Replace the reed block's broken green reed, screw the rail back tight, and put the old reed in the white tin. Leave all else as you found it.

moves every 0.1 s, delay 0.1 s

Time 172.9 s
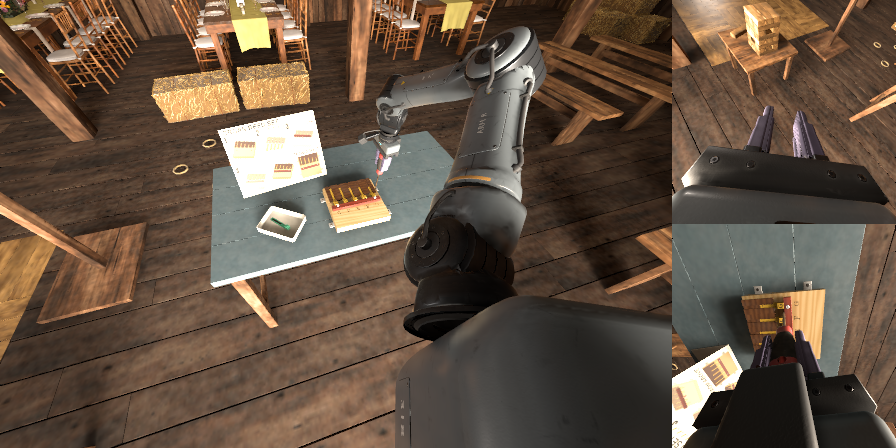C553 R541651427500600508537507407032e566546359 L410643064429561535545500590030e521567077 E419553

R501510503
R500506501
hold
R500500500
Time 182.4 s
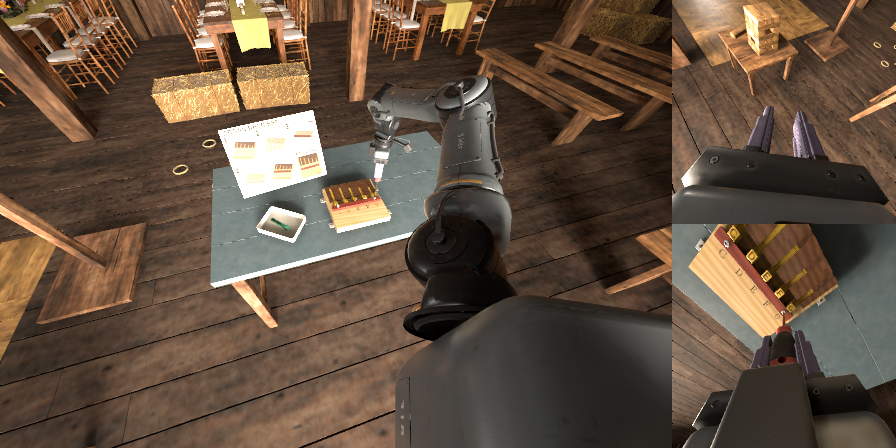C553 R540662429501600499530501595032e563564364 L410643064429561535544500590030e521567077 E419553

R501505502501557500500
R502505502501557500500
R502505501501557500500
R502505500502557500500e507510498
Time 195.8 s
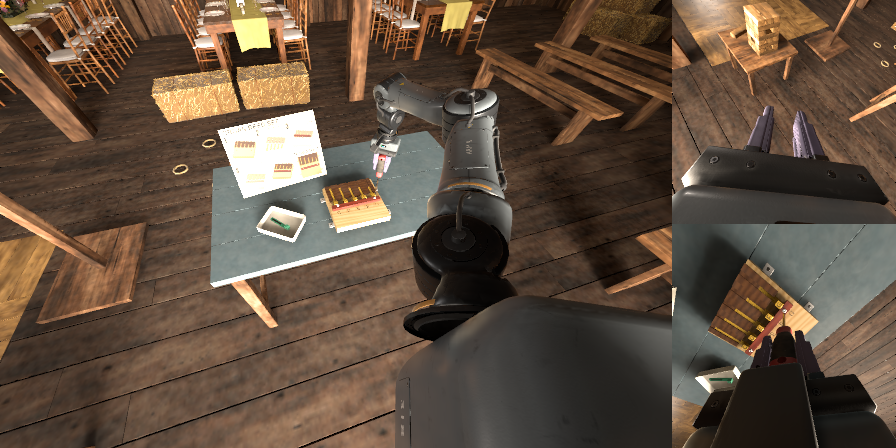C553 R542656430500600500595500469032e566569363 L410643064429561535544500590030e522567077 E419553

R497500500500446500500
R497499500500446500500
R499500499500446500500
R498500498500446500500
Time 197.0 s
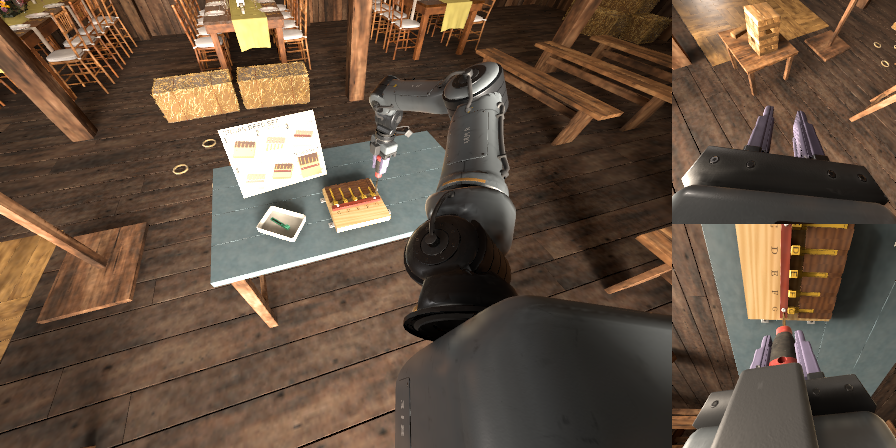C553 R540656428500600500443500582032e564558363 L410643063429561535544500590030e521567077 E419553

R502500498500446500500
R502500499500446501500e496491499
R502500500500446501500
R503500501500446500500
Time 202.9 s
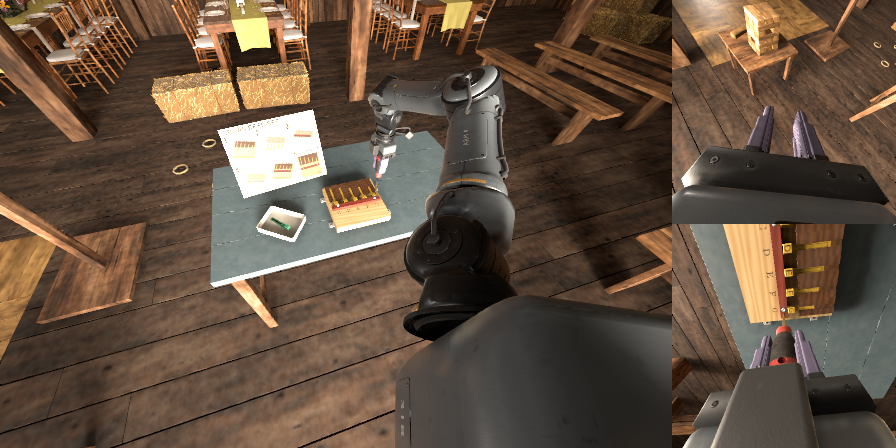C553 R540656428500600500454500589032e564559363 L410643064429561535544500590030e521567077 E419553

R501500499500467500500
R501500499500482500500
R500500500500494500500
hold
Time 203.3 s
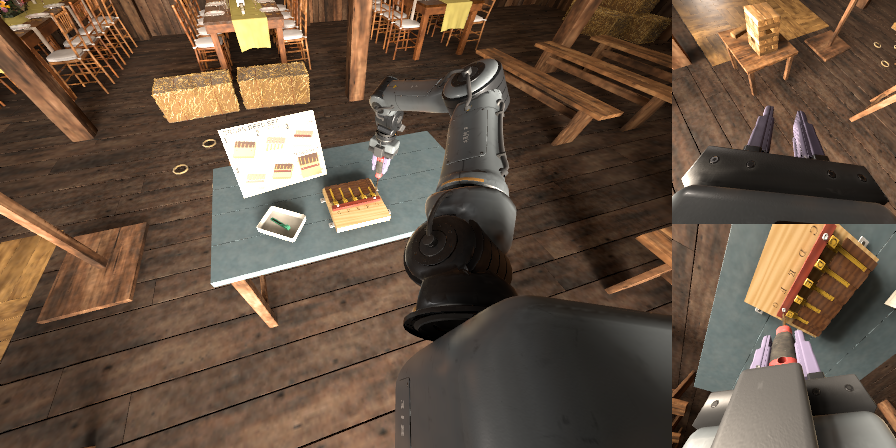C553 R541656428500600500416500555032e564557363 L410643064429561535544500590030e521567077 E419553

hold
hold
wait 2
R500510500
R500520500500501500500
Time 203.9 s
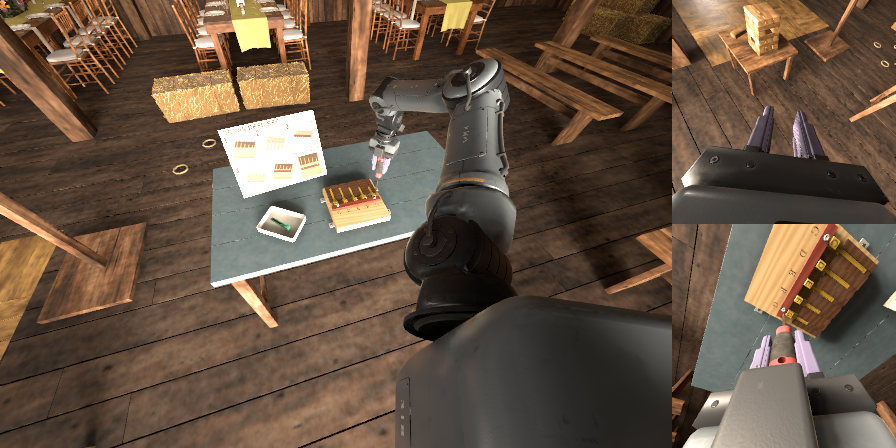C553 R541656428500600500416500554032e564557363 L410643064429561535544500590030e521567077 E419553

R500519500500502500500
R500511500501506500500
R499506501500524500500
R499506501500542500500
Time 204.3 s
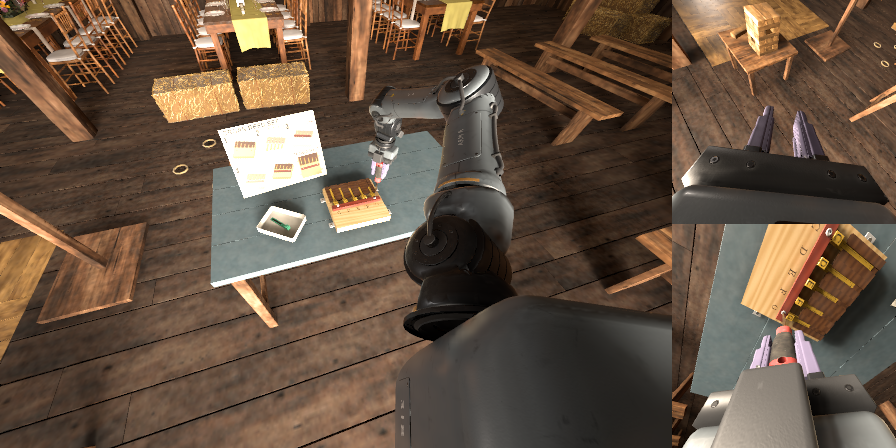C553 R541663428500600500419500558032e563560363 L410643064429561535544500590030e521567077 E419553

R499506501501550499500
R499506501501552499500
R500505501501552500500
R501505501501552500500
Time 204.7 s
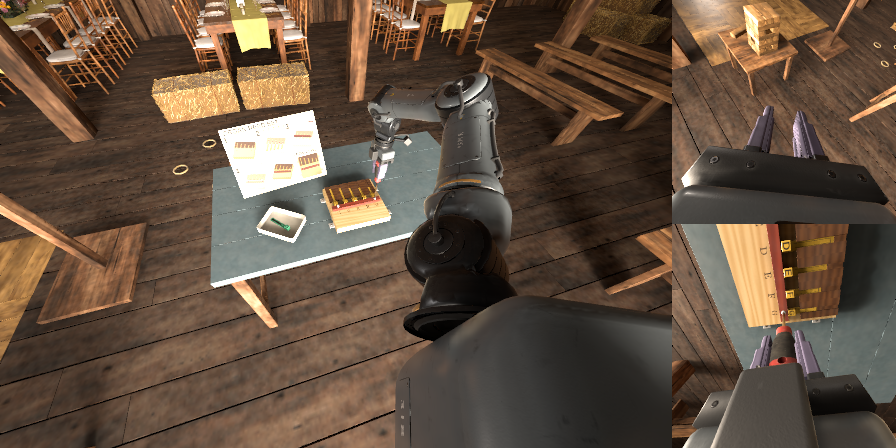C553 R540663429500600499476501597032e563564364 L410643064429561535544500590030e521567077 E419553

R501505501501553500500
R501505501501553499500
R501505501501553499500e504510500
R502505500501551500500e504512499
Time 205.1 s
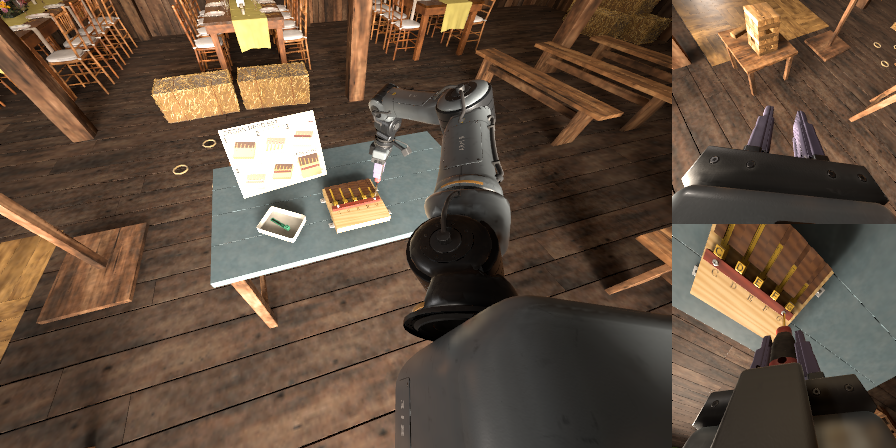C553 R541663429500600499551500586032e564566364 L410643064429561535544500590030e521567077 E419553

R502505500501537500500e502507499
R501505499500521500500
R501505499500513500500
R500501499500498500500
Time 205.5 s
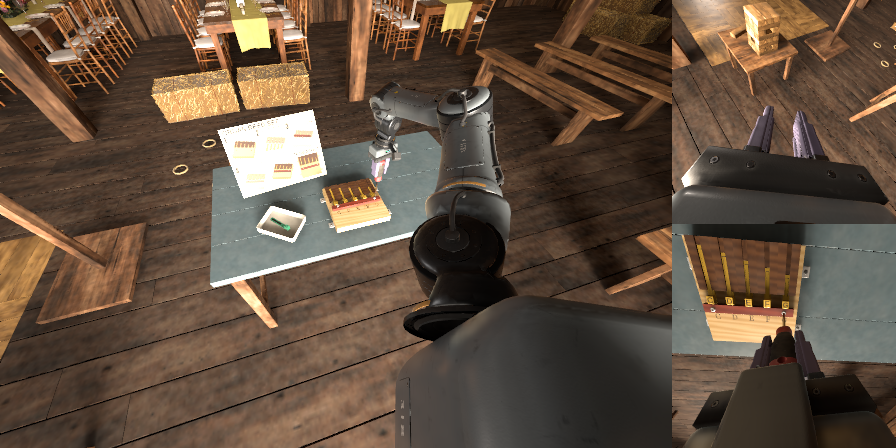C553 R541662430500600500587500549032e564568364 L410643064429561535544500590030e522567077 E419553

hold
L500500499
hold
hold
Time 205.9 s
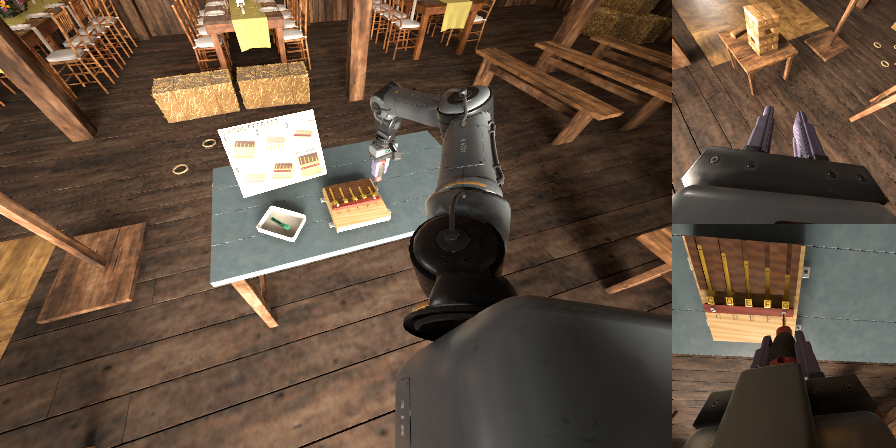C553 R541662430500600500586500551032e564568364 L410643063429561535544500590030e522567077 E419553

R501493498 L500500500
R501485498500497500500
R498485498500482500500e502488498
R494489498500466500500
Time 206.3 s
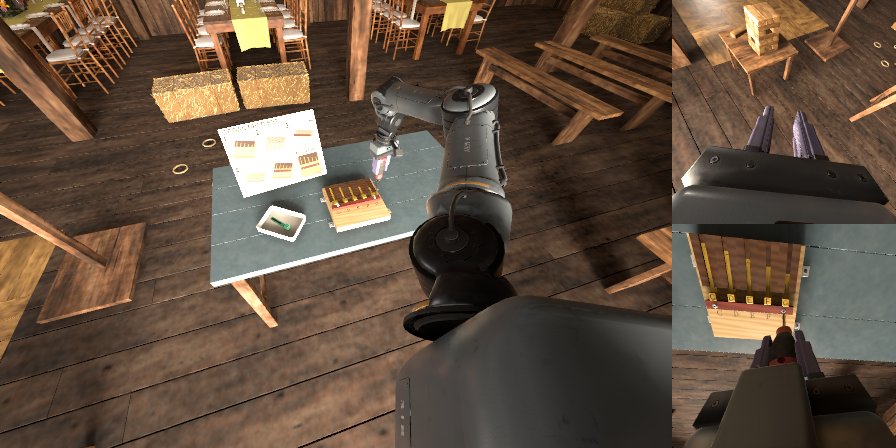C553 R541658429500600500583500555032e566567364 L410643063429562535544500590030e522567078 E419553

R490492496499456500500
R483494494500450500500
R477496493500446500500
R473496491500444500500
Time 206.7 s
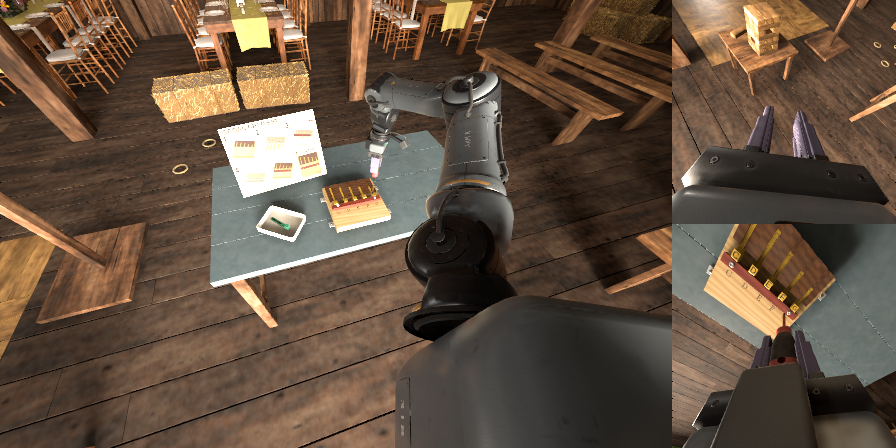C553 R535655427500600500528500596032e564562363 L410643064429561535544500590030e522567077 E419553

R470497490500444500500
R468497489500445500500
R467498488500445501500e491501503
R467499488500444501500e489504504
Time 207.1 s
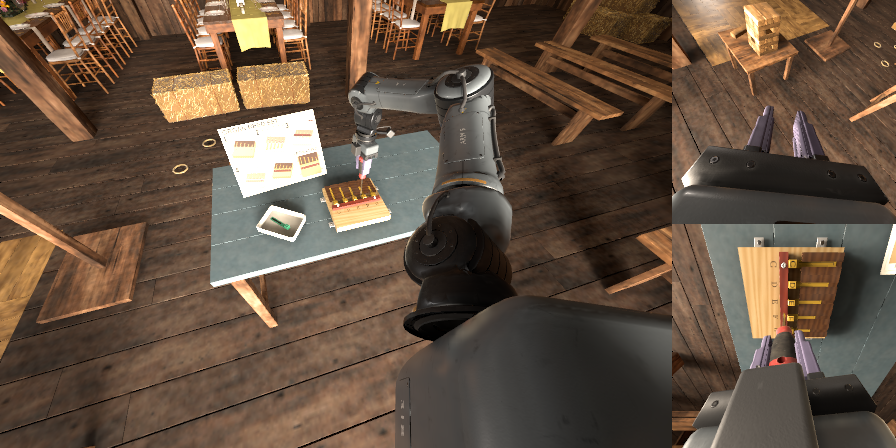C553 R522653422501600500446500584032e560560364 L410643063429562535544500590030e522567077 E419553

R468501489500444500500
R470502490500444500500
R473502491500444501500
R478502493500445501500
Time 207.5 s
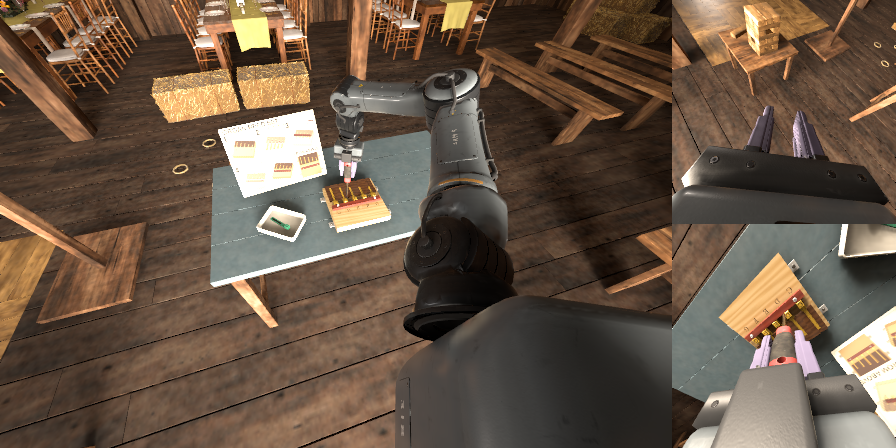C553 R508654418500600500401500513032e555562366 L410643063429561535544500590030e522567078 E419553

R483502495500445500500
R489502497500444500500
R495501498500444500500
R499500500500444501500e500500500
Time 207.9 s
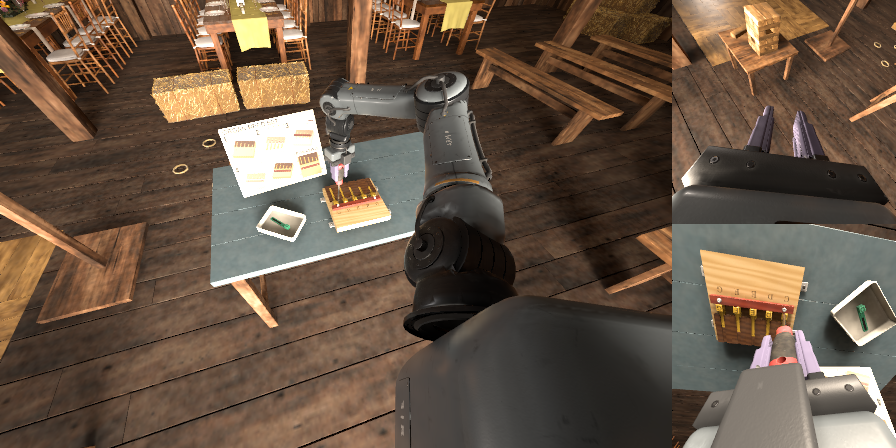C553 R501655416500600500425500434032e551563367 L410643063429561535544500590030e522567078 E419553

R501500502500444501500
R501500502500444500500
R501499502500444500500
R500499502500444500500
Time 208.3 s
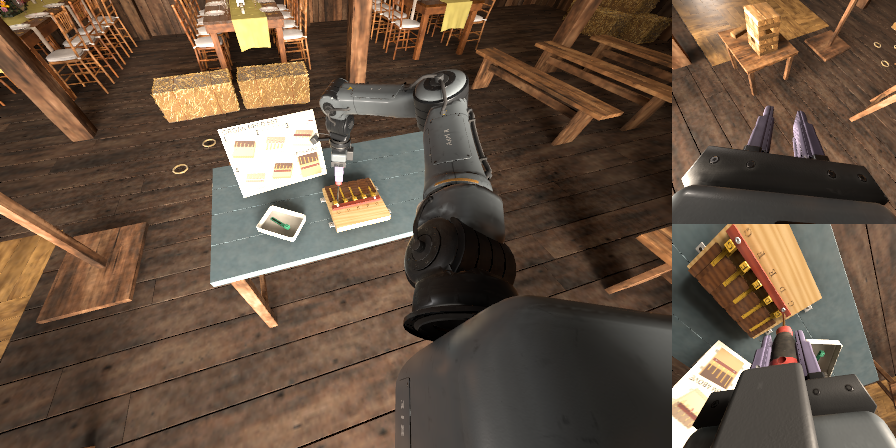C553 R502655416500600500501500400032e551562367 L410643063429561535544500590030e522567078 E419553

R500500502500455500500
R500500501500478500500
hold
R500500500500499500500
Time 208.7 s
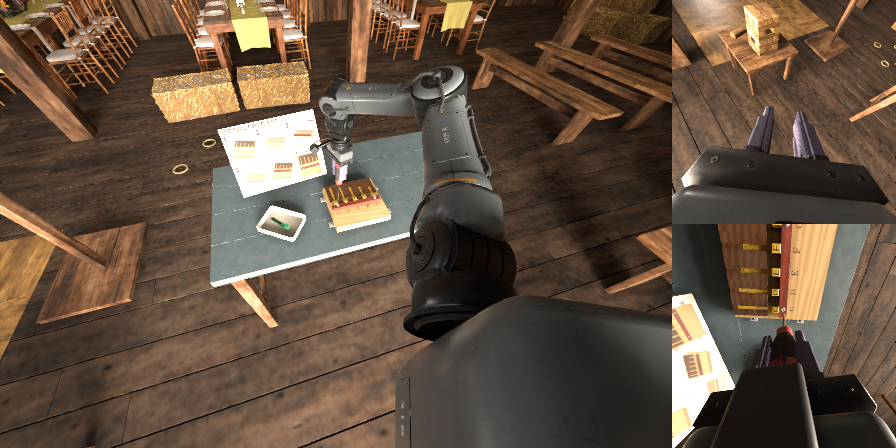C553 R501655417500600500550500413032e549561367 L410643063429561535544500590030e522567078 E419553

hold
hold
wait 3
R501507501500507500500
R502513502500514501500
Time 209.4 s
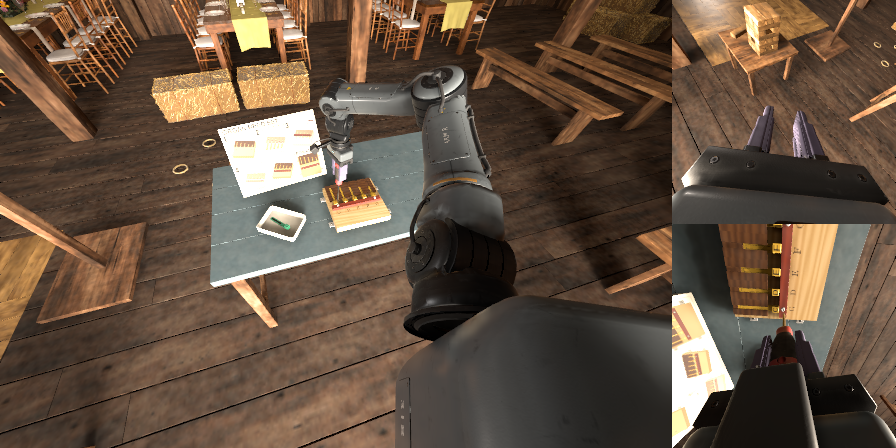C553 R501655417500600500551500414032e549561367 L410643063429561535544500590030e522567078 E419553

R502512502500511501500
R501508501500505500500
R499507500500502500500
R500508499500506500500
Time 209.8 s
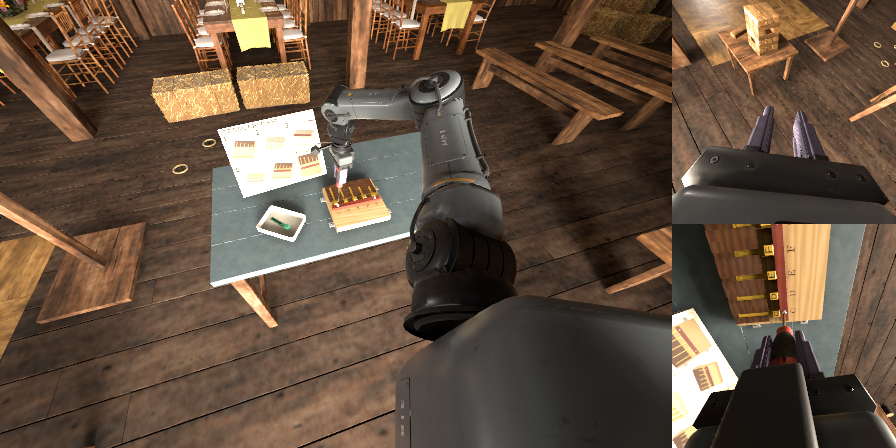C553 R502660417500600500537500407032e549563367 L410643063429561535544500590030e522567077 E419553

R501506498500526500500
R501504497500547499500
R500504496501556499500
R500504496501558499500
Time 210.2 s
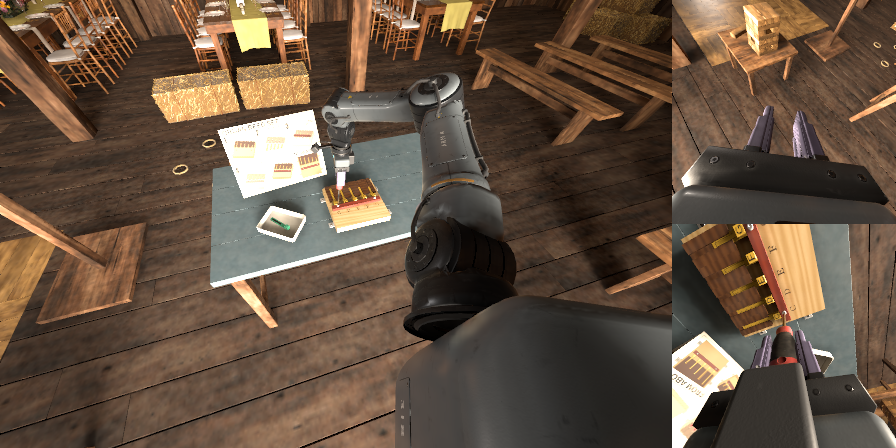C553 R502661417500600499500499400032e549564367 L410643064429561535544500590030e522567077 E419553

R499504497500559500500
R498504497500559500500
R498504497500558499500
R497504498500558499500
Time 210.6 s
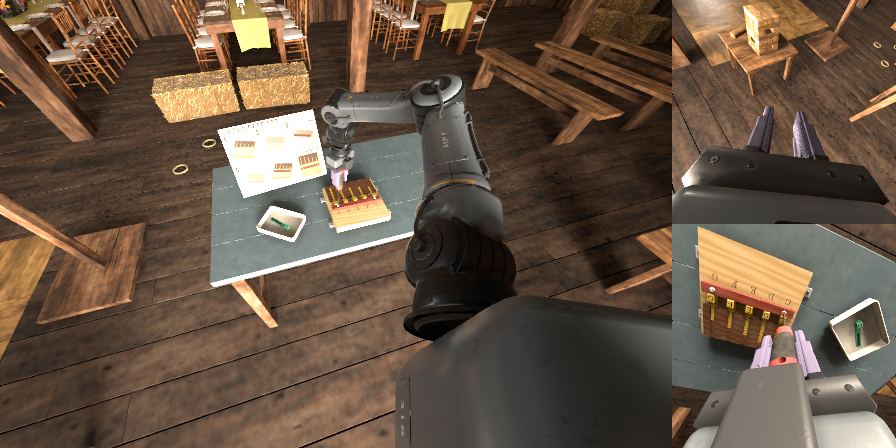C553 R502661416500600500422499437032e550565367 L410643064429561535544500590030e522567077 E419553

R497504498500559500500
R497505499500559500500
R497505500500558500500
R497504500500558500500
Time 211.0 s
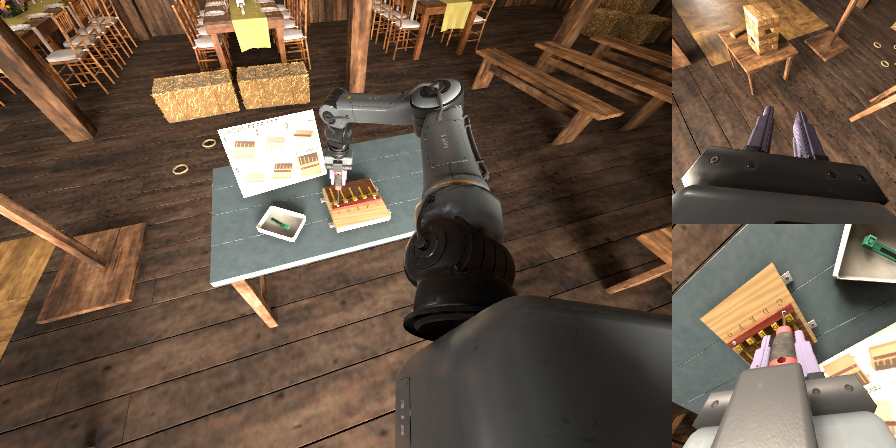C553 R500661415500600500402500521032e550567367 L410643064429561535544500590030e522567077 E419553

R497505501500558500500
R498505501500558500500
R498505502500559500500
R499505502500559500500
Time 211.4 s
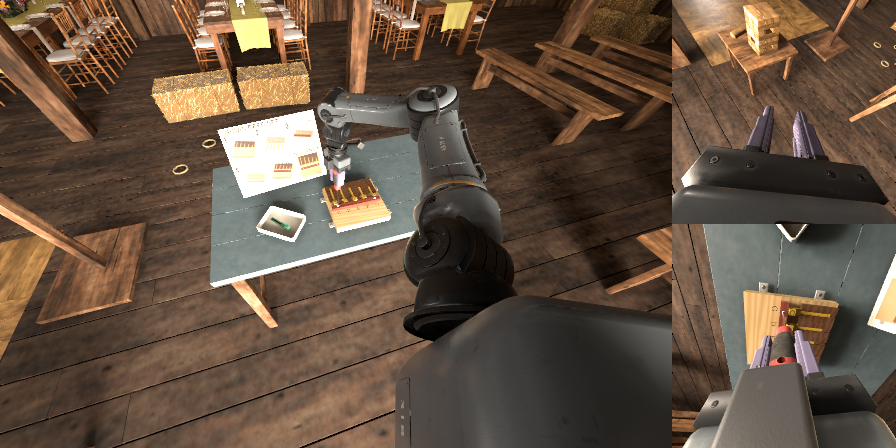C553 R499661416500600500454501589032e549569368 L410643064429561535544500590030e522567077 E419553

R499505502501558500500
R500505502501558500500
R501505502500559500500
R501505502500558500500
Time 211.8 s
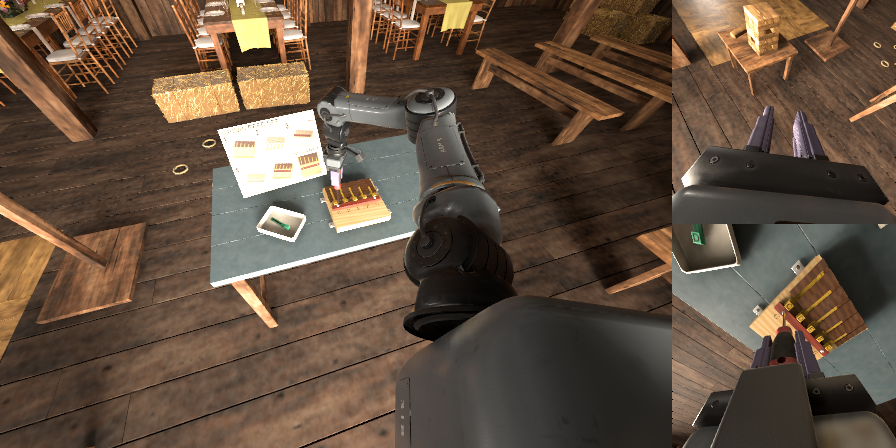C553 R499661417500600500540500592032e548571368 L410643064429561535544500590030e522567077 E419553

R502505501501558500500
R502505501501559500500
R503505500501558500500
R502503500501554500500
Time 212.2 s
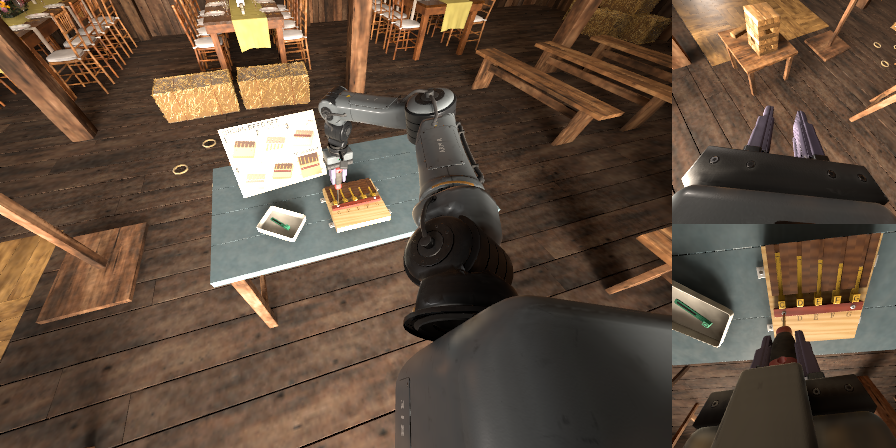C553 R500661418500600499596500527032e548571368 L410643064429561535544500590030e522567077 E419553

R502494500501534500500
R500485500501508500500
R499482500500479501500e503498500
R498487500500457500500
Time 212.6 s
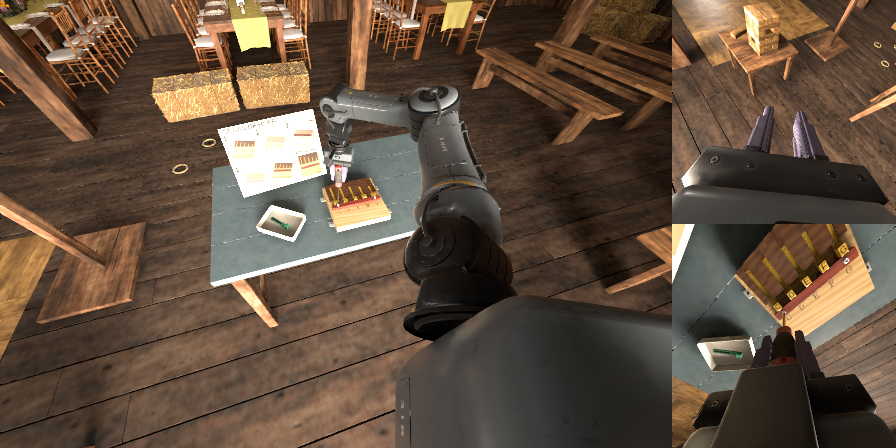C553 R501658418500600500597500478032e550569368 L410642063429561535544500590030e522567078 E419553

R497493499500448500500
R497498499500446500500
R497500499500446500500
R498500498500446500500
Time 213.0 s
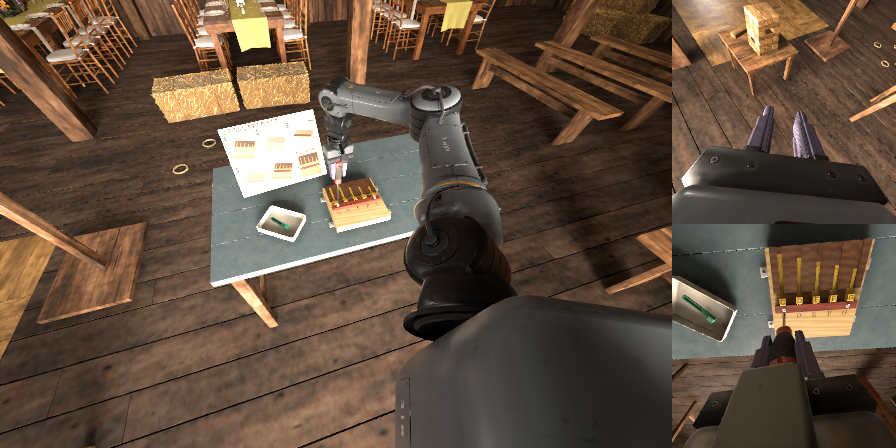C553 R500655418500600500587500548032e550569368 L410643063429561535544500590030e522567078 E419553

R498500497500446500500
R500500497500446500500
R500500498500446500500
R500499498501446500500
